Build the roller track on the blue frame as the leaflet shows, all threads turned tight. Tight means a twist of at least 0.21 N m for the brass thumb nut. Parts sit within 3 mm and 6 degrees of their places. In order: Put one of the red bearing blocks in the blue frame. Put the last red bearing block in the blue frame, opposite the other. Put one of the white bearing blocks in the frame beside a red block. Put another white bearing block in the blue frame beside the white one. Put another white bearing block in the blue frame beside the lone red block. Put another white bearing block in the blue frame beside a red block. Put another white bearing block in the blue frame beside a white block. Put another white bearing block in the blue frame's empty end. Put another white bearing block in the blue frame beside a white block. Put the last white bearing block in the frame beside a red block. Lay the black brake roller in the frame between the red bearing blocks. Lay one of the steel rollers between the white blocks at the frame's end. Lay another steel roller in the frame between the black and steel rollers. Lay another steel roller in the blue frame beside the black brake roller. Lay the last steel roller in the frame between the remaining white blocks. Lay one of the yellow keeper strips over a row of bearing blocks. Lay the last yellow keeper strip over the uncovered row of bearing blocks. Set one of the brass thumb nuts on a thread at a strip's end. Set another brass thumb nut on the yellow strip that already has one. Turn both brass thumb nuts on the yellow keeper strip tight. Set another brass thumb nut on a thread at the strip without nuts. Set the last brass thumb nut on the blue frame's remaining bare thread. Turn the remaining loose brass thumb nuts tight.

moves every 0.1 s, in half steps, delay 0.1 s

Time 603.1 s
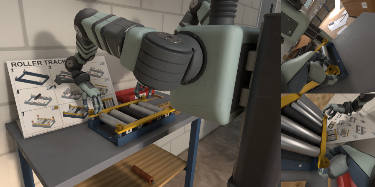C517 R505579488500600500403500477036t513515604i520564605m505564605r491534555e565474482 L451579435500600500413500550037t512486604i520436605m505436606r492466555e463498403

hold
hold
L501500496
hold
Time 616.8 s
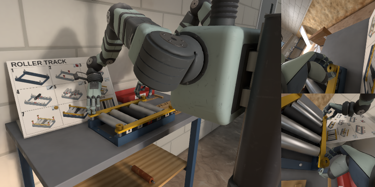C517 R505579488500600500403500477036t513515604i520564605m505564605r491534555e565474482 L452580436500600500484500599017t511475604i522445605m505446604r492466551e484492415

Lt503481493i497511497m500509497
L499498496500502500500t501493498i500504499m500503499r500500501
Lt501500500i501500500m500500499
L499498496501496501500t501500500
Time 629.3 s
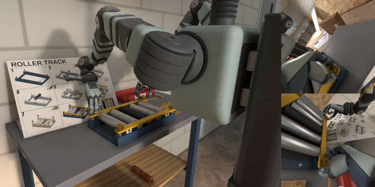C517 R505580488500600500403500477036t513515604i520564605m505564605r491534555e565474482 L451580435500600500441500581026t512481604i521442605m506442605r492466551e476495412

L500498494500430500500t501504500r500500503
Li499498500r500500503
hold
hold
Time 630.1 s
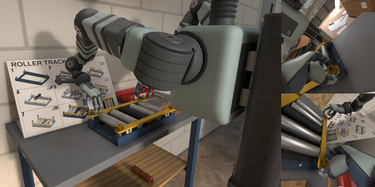C517 R505580488500600500403500477036t513515604i520564605m505564605r491534555e565474482 L451580435500600500413500550035t513485604i520437605m506437605r492466555e463498403

L504500501500504500500t500490500i500505500m500505500
L504500499500506500500t500496500i500505500m500505500
L503498497500508500500t500496500i500505500m500505500e510508513
L501498496500514500500t501489497i499506499m500506498r500500499e517506517
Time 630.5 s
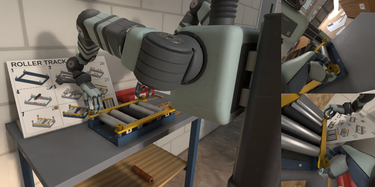C517 R505580488500600500403500477036t513515604i520564605m505564605r491534555e565474482 L451580436500600500415500553023t513479605i520443606m505443605r492466555e464498404

L501500496500536500500t502478492i499510497m500509496r500500497
L501500496500572500500t502475490i498512496m500510495
L501498496500596500500t502478492m500508496
L501498496501604499500t503475490i498515495m499511495r500500498
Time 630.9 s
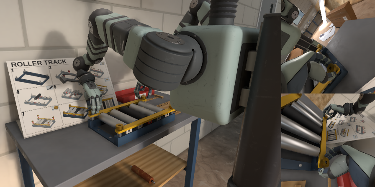C517 R505580488500600500403500477036t513515604i520564605m505564605r491534555e565474482 L452580436500600499448501585018t513476604i519444605m505446604r492466553e476496412

L500498494501582499500t502479493i499513496m499509497r500500498
L499498496500542500500t502480493r500500498
Lt501481493i499512496m500508497r500500498
Lt501482494i499511497m500507497r500500498
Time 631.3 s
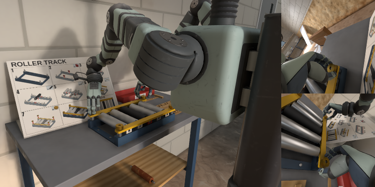C517 R505579488500600500403500477036t513515604i520564605m505564605r491534555e565474482 L452580436501600499483501599018t513476604i520444605m505446605r492466550e484493415

Lt502481494r500500498
L500498497501500501500t501490498i499506499m500504499r500500499
L500498497501502501500t501500500i499500500m500501500r500500501
L499498496500500500500m500499500
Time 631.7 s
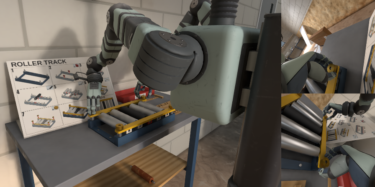C517 R505580488500600500403500477036t513515604i520564605m505564605r491534555e565474482 L452580436500600500484500599020t512477604i520443606m505445605r492466549e484492415

L500498497500494500500t500501500i500499500
L500500497500466500500
L500500497501424501500t500501500i500499500m500499500
L500500497501396501500t501505499i500495499m500495499
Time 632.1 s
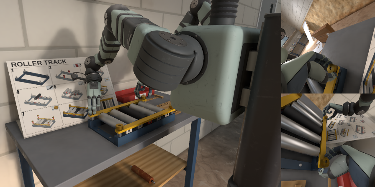C517 R505580488500600500403500477036t513515604i520564605m505564605r491534555e565474482 L452580436500600499467501595023t512478605i520442606m505444605r492466550e482493415

L500500497500386500500t501508499i500492499m500492499r500500503
L501498496501410499500t501506500m500492500r500500504
L501498496501454499500i500498500m501496500r500500504
L503498497500488500500m501499501r500500503
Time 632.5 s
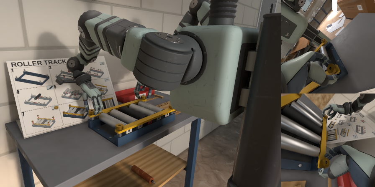C517 R504580488500600500403500477036t513515604i520564605m505564605r491534555e565474482 L451580436500600500414500551037t513485604i520434605m505436605r492466553e465499406

hold
Lt500499500i500501500
hold
Lt500498500i500501500m500502500
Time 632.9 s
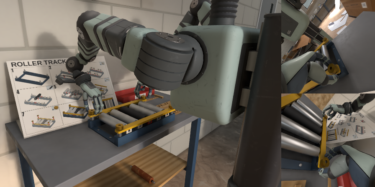C517 R505580488500600500403500477036t513515604i520564605m505564605r491534555e565474482 L452580436500600500413500550037t513485604i520436605m506436605r492466555e464499405

L501500496500502500500t500495500i500504500m500505500
L501500496500504500500t499492500i500508500m500509500
L503498497500506500500t499491500i500510500m500505500
L503498497500506500500t500496500i500504500m500506500
